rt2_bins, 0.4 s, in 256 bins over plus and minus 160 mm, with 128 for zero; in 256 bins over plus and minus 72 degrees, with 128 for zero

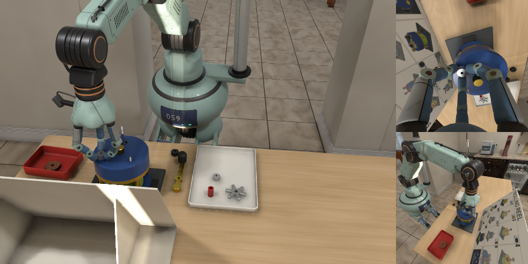R 598 -25 148, 0 -1 -100, -78 63 -1, 19, tips 0 -18 147, 15 8 147, -14 9 147. Base. Camera 1197 334 661, -80 -18 -57, -22 98 0

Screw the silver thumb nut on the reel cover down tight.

0 128 128 128 129 127 38 254 128 139 124 117 122 122 136 123 122 128 128 128
